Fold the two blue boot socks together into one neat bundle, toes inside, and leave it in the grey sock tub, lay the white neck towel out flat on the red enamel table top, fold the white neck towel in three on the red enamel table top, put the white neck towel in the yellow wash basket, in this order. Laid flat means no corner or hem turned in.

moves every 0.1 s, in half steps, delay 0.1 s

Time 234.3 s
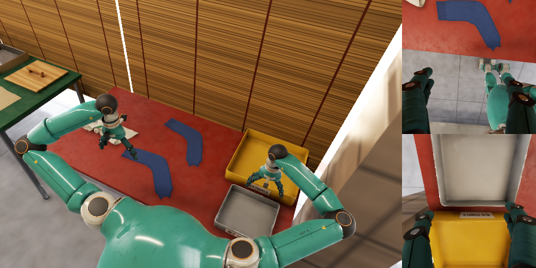C545 R580744413501600500408500540126t500425646i512574647m488574647e615692347 L428701426501600500592499461126t500575645i512426647m488426647e363675403

hold
B500501499
B500503498
B500507496
B500511493
B500514490
B500517488
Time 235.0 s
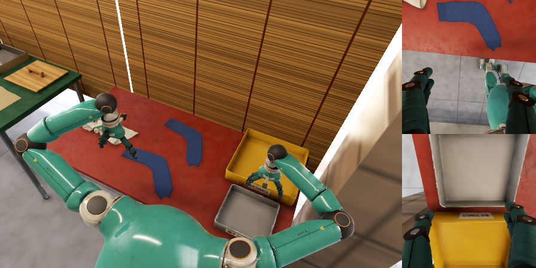C545 R579744412501600500409500541126t500425646i512574647m488574647e613692347 L427701427501600500592499460126t500575645i512426647m488426647e361675405

B500521486
B500524484
B500526482
B500528481
B500531479
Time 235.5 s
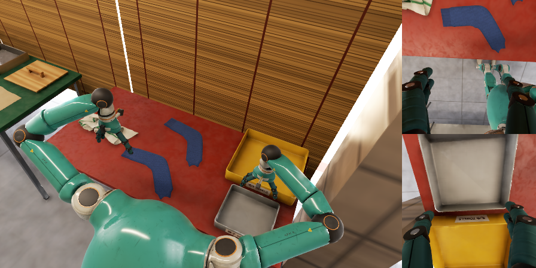C545 R573744411501600500411500546126t500425646i512574647m488574647e603692344 L421701434501600500589499455126t500575645i512426647m488426647e355675416

B500533478
B500535476
B500537475
B500538474
B500539474
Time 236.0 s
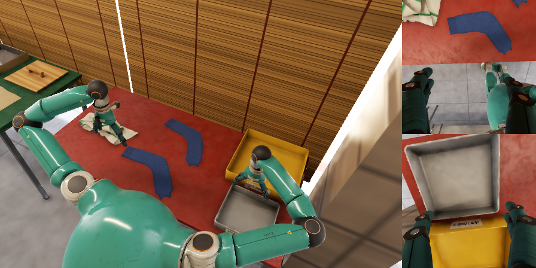C545 R563744410501600500415500553126t500425646i512574647m488574647e588692340 L414701446501600500585499448126t500575645i512426647m488426647e347675433

B501539474
B501540473
B500540473
B500539473
B500538474
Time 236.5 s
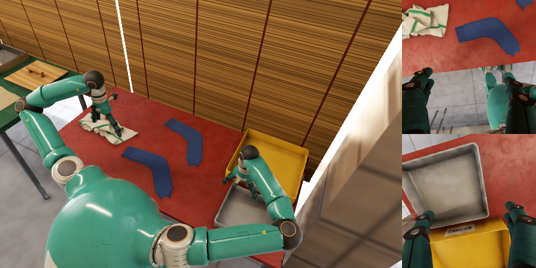C545 R552744410501600500421500561126t500425646i512574647m488574647e569692338 L407702461501600500579499439126t500575645i512426647m488426647e339675455

B500538475
B500537475
B501535476
B501533478
B500531479
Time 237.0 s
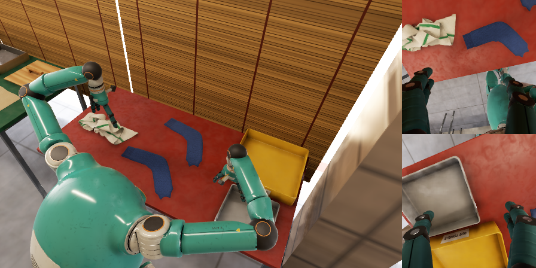C545 R541744411501600500427500568126t500425646i512574647m488574647e552692338 L402702475501600500573499432126t500575645i512426647m488426647e333675476

B500528481
B500526482
B500523484
B500520486
B500517489
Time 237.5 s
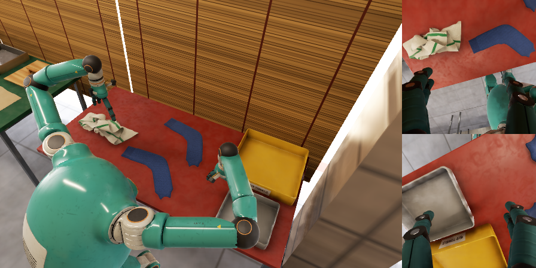C545 R533744413501600500432500573126t500425646i512574647m488574647e539692339 L399702487501600500568499427126t500575645i512426647m488426647e331675492

B500514491
B500510493
B500506495
B500503498
hold
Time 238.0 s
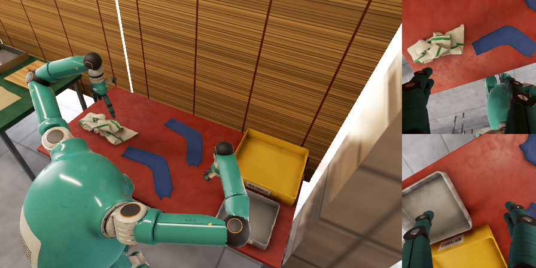C545 R530744414501600500434501576126t500425646i512574647m488574647e533692340 L398702492501600500566499425126t500575645i512426647m488426647e330675499

hold
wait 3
L502502501
hold
L500504503500498500500
L502504504
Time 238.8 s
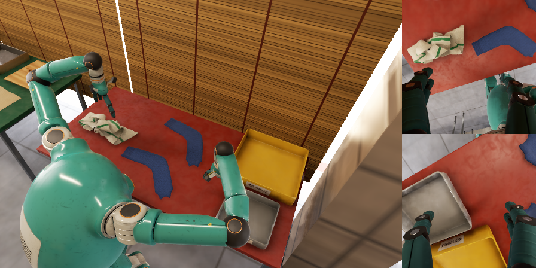C545 R530744414501600500434500576126t500425646i512574647m488574647e533692340 L398702492501600500566499425126t500575645i512426647m488426647e330675499

L502506504498498499500
L503506505498496499500
L502508507
L502508507501496498500e499508504
L504508508500496497500
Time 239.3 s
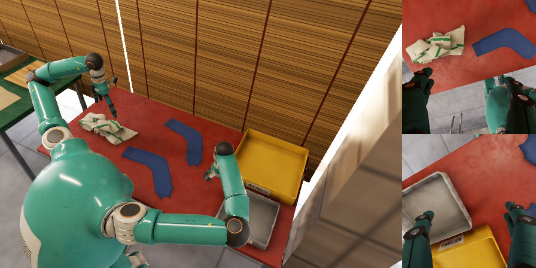C545 R530744414501600500434500576126t500425646i512574647m488574647e533692340 L399704493501600499568498427126t500575645i512426647m488426647e329675499

L505508510500496497500
L504512511498496499500
L504512511498496499500
L504512511500494497500e497510503
L507514511500494497500e498514506
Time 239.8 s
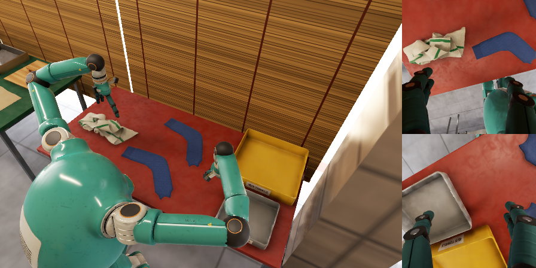C545 R530744414501600500434500576126t500425646i512574647m488574647e533692340 L400706496503600499571497430126t500575645i512426647m488426647e328676499

L508514512500496497500e499512504
L507516514498494499500e497508503
L507518514497494497500e497510503
L508516512498494496500e499512504
L510520513498496496500e500514506
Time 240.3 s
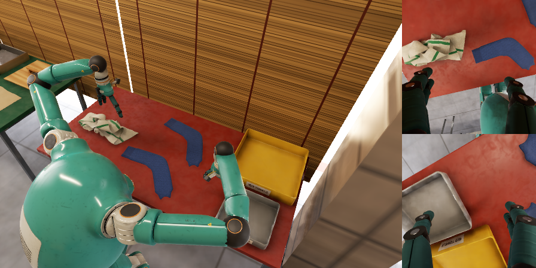C545 R530744414501600500434500576126t500425646i512574647m488574647e533691340 L402710500506600498575494434126t500575645i512426647m488426647e328679500

L511520515498496496500e503512505
L511520515497494497500e503510505
L511520515497494497500e505512507
L513520516498496496500e504516508
L514520514498496496500e506514508
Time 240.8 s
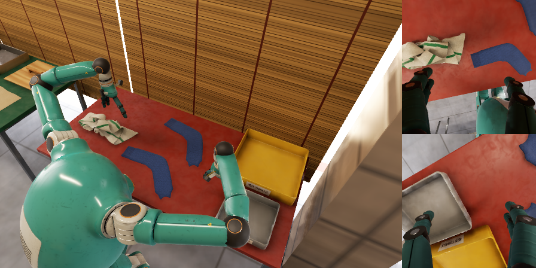C545 R530744414501600500434500576126t500425646i512574647m488574647e533692340 L405716504509600496578491438126t500575645i512426647m488426647e329683501

L515522513497496497500e508512509
L518524513498496499500e509512511
L520520514498496496500e511510509
L518522513e511510509
L519522511497498497500e512512510
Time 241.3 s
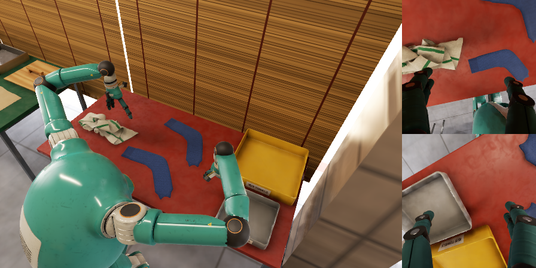C545 R530744414501600500434500576126t500425646i512574647m488574647e533692340 L409721508511599494580487441126t500575645i512426647m488426647e331686504

L521522510e514512512
L521522510498498499500e517508511
L522518508498498499500e517506511
L522520508e517506511
L522520508e517508511
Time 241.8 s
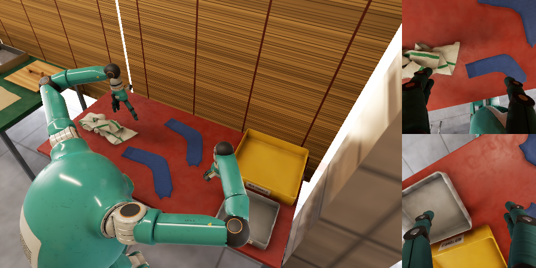C545 R530744414501600500434500576126t500425646i512574647m488574647e533691340 L414727510513599493581485443126t500575645i512426647m488426647e335688507

L522518508e513502509
L523516507e516498509
L522514505e519496508
L519516506e513496506
L518514507e515490504
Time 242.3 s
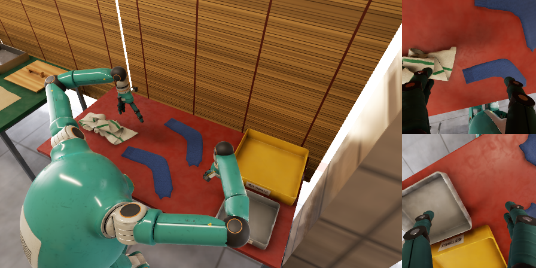C545 R530744414501600500434500576126t500425646i512574647m488574647e533692340 L420732512513599493581485443126t500575645i512426647m488426647e340688510

L516512506502500501500e516492506
L517510504e516492506
L515512504503500500500e517492504
L515510504503500500500e513490503
L512508505503500503500e513488503
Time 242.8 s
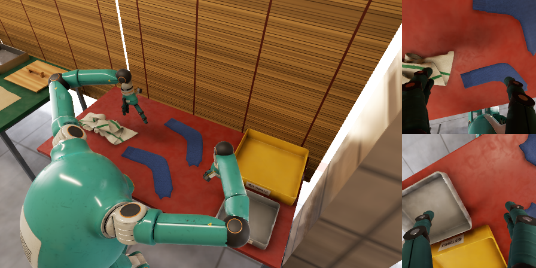C545 R530744414501600500434500576126t500425646i512574647m488574647e533692340 L424735514512599494581487443126t500575645i512426647m488426647e344687511

L512506505e513488503
L510506503503500500500e512492502
L509506505504500501500e509494502
L506506505e512492502
L506504505502500501500e506488500
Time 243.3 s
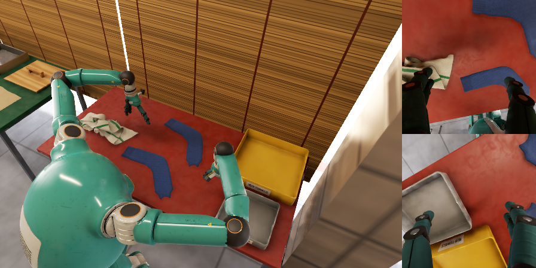C545 R530744414501600500434500576126t500425646i512574647m488574647e533692340 L427737515510599496581490443126t500575645i512426647m488426647e347684512

L506504505503500500500e508488499
L505504504504500501500e507494501
L505502504e507494501
L502502504502500501500e506492500
L502500504502500501500e506492500
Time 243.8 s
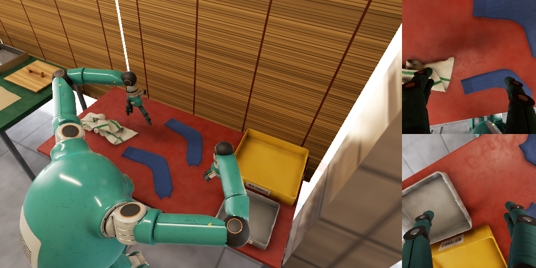C545 R530744414501600500434500576126t500425646i512574647m488574647e533691340 L428738517509600499581492442126t500575645i512426647m488426647e349682512

L502500504e503494500
L502502501502500501500e503496500
L502502501e503496500
hold
hold
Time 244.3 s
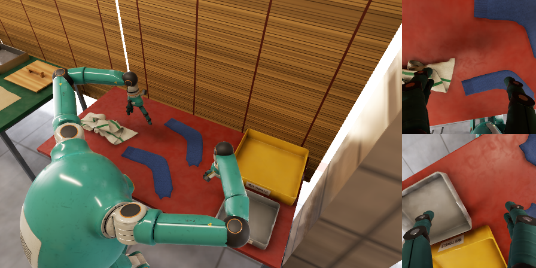C545 R530744414501600500434500576126t500425646i512574647m488574647e533692340 L429738517508600500581493442126t500575645i512426647m488426647e350680512

hold
hold
R496502507500492500500t500502500i500498500m500498500 L506504505t500497500i500503500m500503500
R492504519500482500500t500511500i500489500m500489500 L512508510t500489500i500511500m500511500
R486508535500468500500t500512500i500488500m500488500 L521514518t500488500i500512500m500512500
R480512548503456500500t500510499i500489499m500489499 L529518525t500490500i500511500m500511500
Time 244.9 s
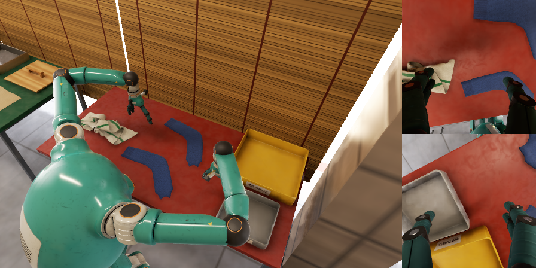C545 R529744415501600500430500571124t500429646i512570647m488570647e533692342 L430739518508600500581493442123t500571646i512431647m488431647e351681513

R476514556503450500500t500507499i500490499m500490499 L535522530t500493500i500511500m500511500
R475512560501446498500t500506500i500489500m500489500 L539522531t500494500i500511500m500511500
R475512560501444498500t500506500i500488500m500488500 L539522531t500494500i500511500m500511500
R475514557503444500500t500506500i500488500m500488500 L537522531t500494500i500511500m500511500
R477516554503444500500t500508500i500488500m500488500 L535522530t500493500i500511500m500511500
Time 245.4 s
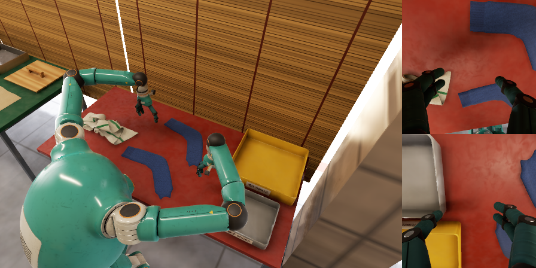C545 R523748430501600501405500532091t500443646i512551647m488551647e534696356 L439744526508600499581493442091t500557646i512449647m488449647e361684516

R476514553501444498500t500508500i500488500m500488500 L535520527t500492500i500511500m500511500
R477514552501444498500t500509500i500488500m500488500 L533520526t500491500i500512500m500512500
R479514550504444498500t500509500i500495500m500495500 L530520526t500491500i500511500m500511500
R481512547504444498500t500509500i500495500m500495500 L530518526503500500500t500491500i500505500m500505500
R481512544503444497500t500509500i500496500m500496500 L530516523t500491500i500504500m500504500
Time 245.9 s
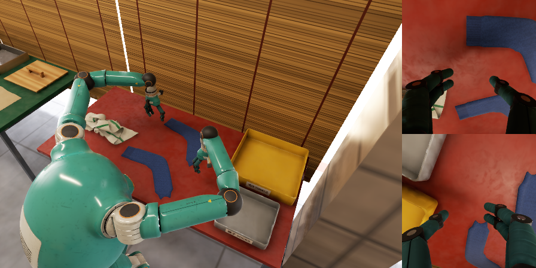C545 R517752444500600503402501481063t500455646i512535647m488535647e532700370 L448750534508600499581493442063t500545646i512465647m488465647e371688518

R481512544503444497500t500501500i500499500m500499500e486502541 L529516522501500498500t500489500e531506500
R481514544501444498500t500506499i500494499m500494499e485502540 L527516523t500496499i500506499m500506499
R482512543501442498500t500503500i500499500m500499500 L527516523t500497500i500501500m500501500
R482514540503442497500t500505500i500499500m500499500 L526518522t500497500
R483512541503444497500t500501500i500499500m500499500 L527516520t500497500
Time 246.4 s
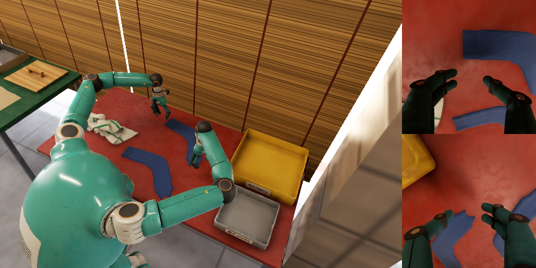C545 R512755456500600504425503434049t500464645i512530646m488530646e528702381 L456754540508600500582493442047t500535646i512471647m488471647e380691518

R482512540503444497500t500509499i500493499m500493499 L527514520i500499500m500499500
R482514540503444497500t500503500i500501500m500501500 L526514522
R482514540503444497500 L526514522
R483512538503446497500 L526514519
R486510535503452497500 L524514518
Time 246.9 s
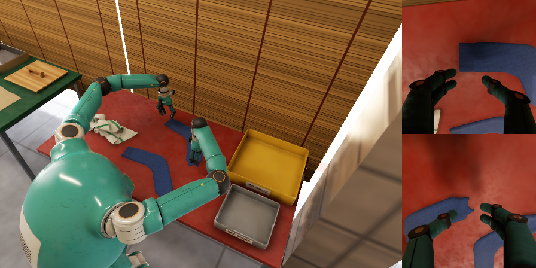C545 R507759467500600506468505405043t500469645i512529646m488529646e523704391 L463758546508600500582493443046t500532646i512469647m488469647e389695518

R489508525503464497500 L517510514
R493506518501476498500 L511506509
R496502507501488498500
hold
hold
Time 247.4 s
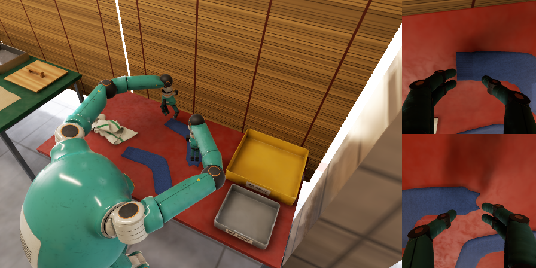C545 R504761473500600507498507400045t500469645i512531646m488531646e519704396 L466761549509600500582493443046t500532646i512469647m488469647e395697517

hold
R500508500 L499506502
R498518499 L496516505499498502500
R496536499 L494530508497498503500
R494548500500502500500 L491540508496498502500
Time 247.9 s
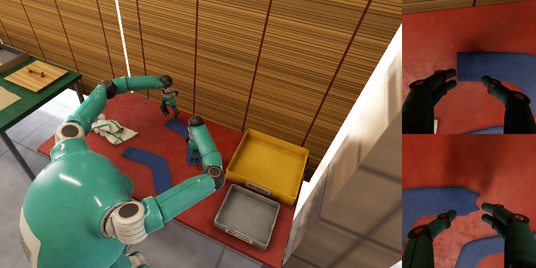C545 R504763473500600507498507400045t500469645i512531646m488531646e519705396 L466763550508600499582493443046t500532646i512469647m488469647e395698517

R496558499 L489548509496496502500
R496558499 L489550509497496503500
R496550499 L495546506497498503500
R497534500 L497538503
R500522500 L499526502
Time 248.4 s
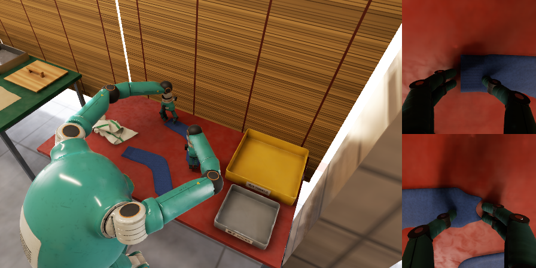C545 R503776473500600507497507400045t500469645i512531646m488531646e518713396 L464775552506600496583493445046t500532646i512469647m488469647e397704516

R501524498i500500501m500500501 L500520500
L501520498
hold
Ri500502502m500502502 Li500498501m500498501
hold
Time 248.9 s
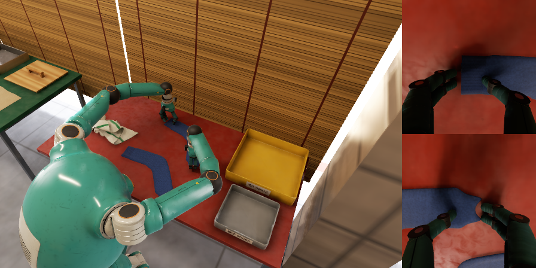C545 R503777472501600506497506400044t500468645i512529645m488529645e518713397 L463776552505600498584494445045t500532646i512470646m488470646e398705516

Rt500504500i500499502m500498502 Lt500495500i500502501m500502501
R500516503t500505500i500497501m500497501 L501514498i500504501m500503501
R500510503 L501510498t500495500
R500508506t500505500i500497501m500497501 Lt500495500i500504501m500504501
Rt500505500i500497501m500497501 L504510495t500495500
R502508507t500505500i500496501m500496501 L507510495t500494500i500504501m500504501
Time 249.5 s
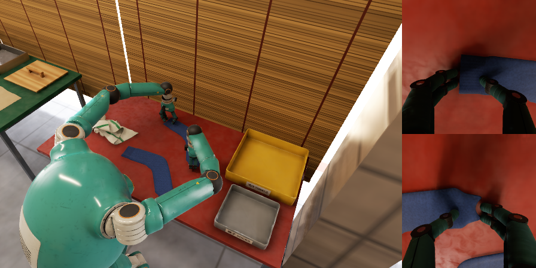C545 R503777472501600506497506400037t500474645i512528646m488528646e518713397 L463776552505600498584495445038t500527646i512472646m488472646e398705516

R502510507t500505500 L507510495t500494500i500505500m500505500
R502510507t500505500i500496500m500496500 L507510495t500494500i500505500m500505500
R502510507t500505500i500495500m500495500 Lt500494500i500505500m500505500
Rt500505500 L505510497t500494500i500505500m500505500
R500510506t500505500i500496500m500496500 L505510497t500494499m500504500
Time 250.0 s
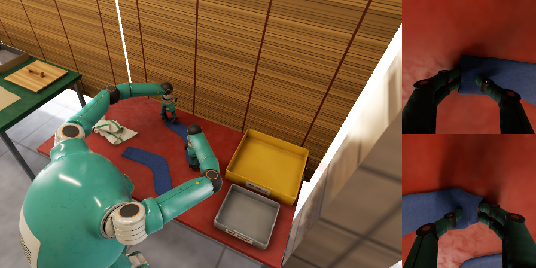C545 R503777474501600506497506400026t500481645i512524646m488524646e518713398 L464776551505600497584494445024t500518646i512477646m488477646e398705516

R500510506t500505500i500496501m500496501 L505510497t500494499i500504500m500504500
R500508506t500505500 L504510495t500495500i500504501m500504501
R500508506t500505500i500496501m500496501 Lt500496500
R500510506t500505500i500495500m500495500 L504508498t500496500i500504500m500504500
R502510504t500505500i500495500m500495500 L505510497t500495500i500505500m500505500
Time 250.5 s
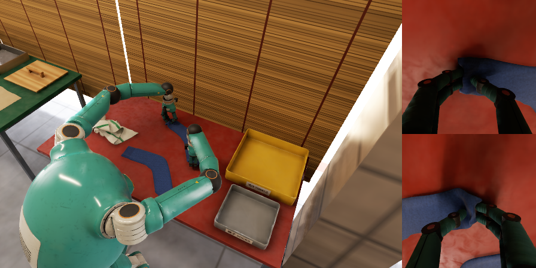C545 R503777474501600507497507400014t500488646i512519647m488520647e517713398 L465776551506600497584494445011t500510645i512482647m488482647e398705516

R503510505t500506500i500495500m500495500 Lt500495500i500505500m500505500
Rt500506499i500496500m500496500 L503508497t500496500i500504500m500504500
R502508504t500506499i500496500m500496500 L501510498t500496500i500505500m500505500
Rt500505500i500496500m500496500 L503510500t500496500i500505500m500505500
R500508503i500496500m500496500 L501510498t500501500i500505500m500505500
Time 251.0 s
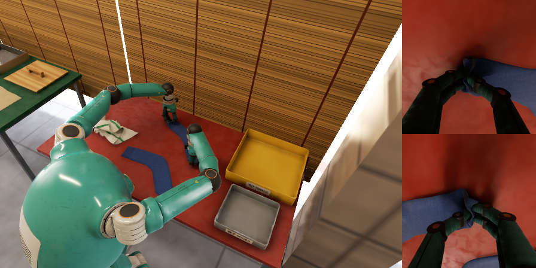C545 R503777476501600507497507400001t500495645i512512646m488513646e517713399 L466776550506600497583493445000t500505645i512487647m488488647e399705516

R502508504t500499500i500495500m500495500 L501510498i500506500m500506500
R500506503m500494500 L501506496i500506500m500506500
R495484490i500494499 L490486481i500506500m500506500
R488458477i500494499m500494499 L478460468i500507499m500507499
R485436471t500502499i500494499m500493499 L467440462i500508499m500507499
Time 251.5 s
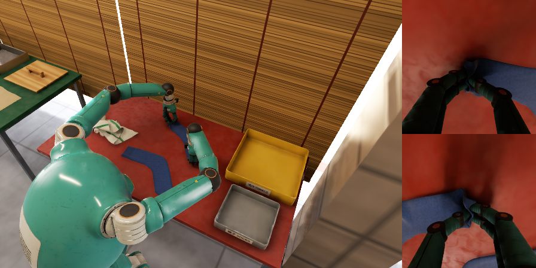C545 R503776475500600507497507400000t500493646i512509647m488510647e517712399 L466775548506600496583493445000t500508646i512492648m488493648e397704516

R482436469i500494499m500493499 L464440456t500490496i500508496m500508496
R480446465499496502500i500494499m500493499 L461448454499496502500t500481491i500514493m500514493e445456506
R480452462497494500500i500493499m500493499 L457456448499494502500t500474485i500519489m500519489
R475462458497492500500t500507497i500495498m500494497 L453464441500492503500t500475486
R472470453494488500500t500516492i500489494m500488493 L447472436499490504500
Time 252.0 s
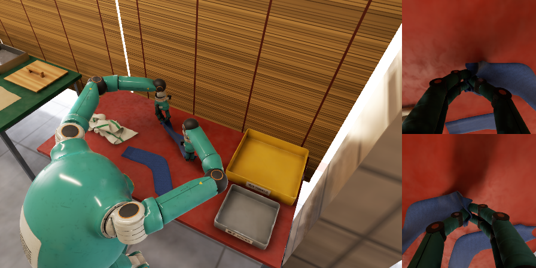C545 R498760467501600507499507400000t500491647i512506648m488506648e522705392 L456760536506600497585494447000t500507646i512495647m488495647e382693519

R470480449494486500500t500524487i500483491m500482490 L445478432499488504500
R472484450494484500500t500526486i500481490m500480490 L443484431500486506500
R470486449494484500500 L445486429500486506500
R470486449494484500500 L445486429499486504500
R473486451496484502500 L445486432500486503500
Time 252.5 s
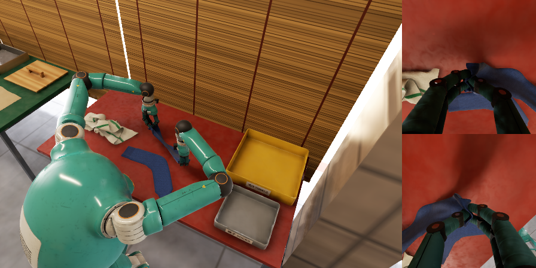C545 R490754453500600503512503401000t500493646i512505647m488505647e525701386 L442754518503600499590497457000t500507646i512495647m488496647e367687518

R475488455496486502500 L450488439502488504500
R482492466497490500500 L462490455500492503500
R487496478497494500500 L475494471499494502500
R493498489 L487498484
hold
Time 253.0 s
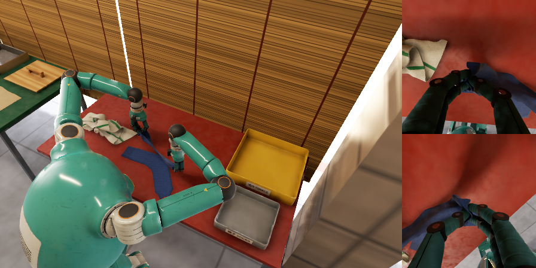C545 R484751443500600501523501403000t500493646i512505647m488505647e527700382 L431751504501600501594499466000t500507646i512495647m488496647e357684515

L500500500499500502500
hold
hold
hold
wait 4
R494506495 L495508496
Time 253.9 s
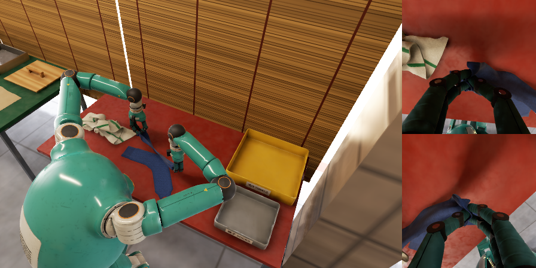C545 R484751443500600500523500403000t500493646i512505647m488505647e527700382 L430751503500600500594500466000t500507646i512495647m488496647e357684515

R486514488 L488516490
R477526481 L477526481
R470536474e501512498 L468534473e481498494
R466542469 L463540469
R466542469 L465542467
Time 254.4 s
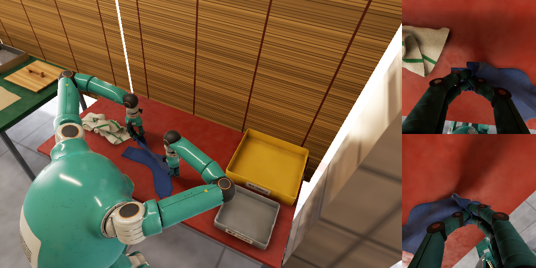C545 R479757438500600500523500403000t500493646i512505647m488505647e528702382 L425757499500600500594500466000t500507646i512495647m488496647e354684515

R466542472 L466542472
R470544474 L468542473
R471542475 L470542474
R473540477t500523486i500482490m500481490 L474538475t500477486i500518490m500518490
R480530483t500512492i500492495m500492495 L480530483t500488493i500507495m500508495
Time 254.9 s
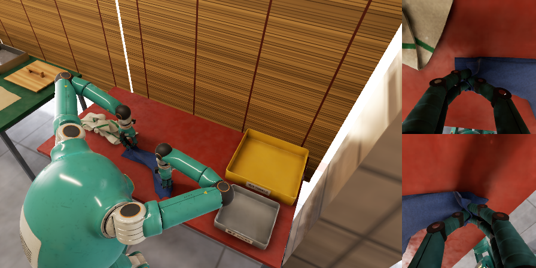C545 R470769431500600500523500403000t500493646i512505647m488505647e527709382 L416769491500600501594500466000t500507646i512495647m488496647e350686514

R486520488t500490498i500513499m500513499 L486520488t500510499i500487499m500487499
R494510495t500475500i500520500m500527500 Lt500526500i500474500m500473500
Rt500473501i500527500m500527500 L498502499t500527500i500474500m500473500
R500500500t500480501m500520500 Lt500520500i500480500m500480500
Rt500492500i500511500m500509500 Lt500508500i500491500m500491500
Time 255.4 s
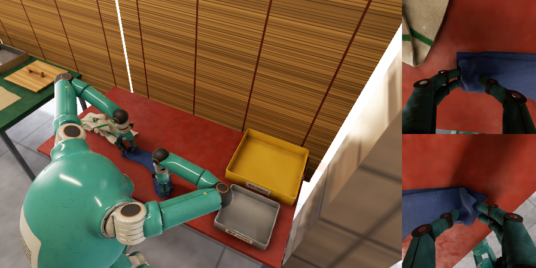C545 R468773429500600500523500403040t500470646i512526647m488528647e527712383 L414772489500600501594500466041t500530645i512472647m488472647e349688514

Rm500503500 Lm500497500
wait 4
R501496498 L499498502498500499500
R502486494503500500500 L496486502498500496500
R502476491507498501500 L492476504498500493500
R503472490509498502500 L490472502496500492500
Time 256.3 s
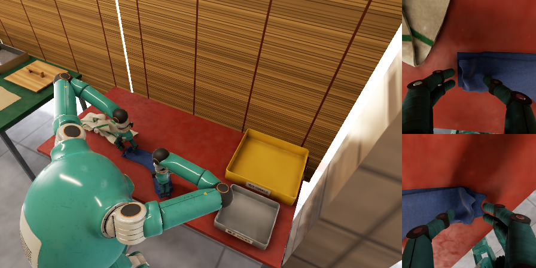C545 R468771428500600501523501403050t500466646i512533647m488534647e527712382 L414771490501600500594499466051t500535646i512466647m488467647e347687513

R503474490506500502500 L490474502497500495500
R501480493504500501500 L493480502498500496500
R501488496 L497488503
R500494497502500501500 L499494502498500499500
R500498500
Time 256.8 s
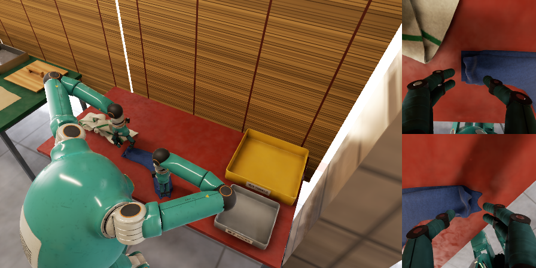C545 R469765426499600506523507403050t500466646i512533647m488534647e529708378 L412765490506600498594494466051t500535646i512466647m488467647e340683509

hold
hold
R500512503 L502510501498498499500
R499526507503500500500 L502522501498498496500
R499542510504498501500 L503538503498498496500
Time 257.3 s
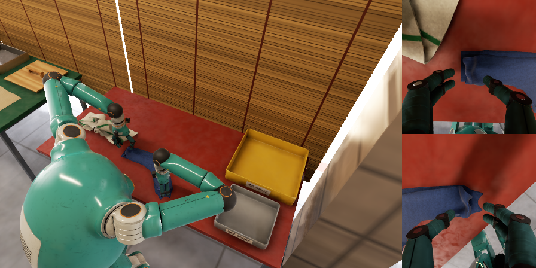C545 R469767426498600507523507403050t500466646i512533647m488534647e529709378 L412767490507600497594492467051t500535646i512466647m488467647e340683509

R501550508504498501500t500504500i500496500m500496500 L504546501498498496500t500496500i500504500m500505500
R500546506t500505500i500495500m500495500 L504544501500498497500t500495500i500505500
R499534504t500505500i500495500m500495500 L503532500t500495500i500505500m500505500
R497518503t500505500i500495500m500495500 L501516498t500495500i500505500m500506500
Rt500506500i500496501m500495501 L501508498t500495500i500505500m500505500
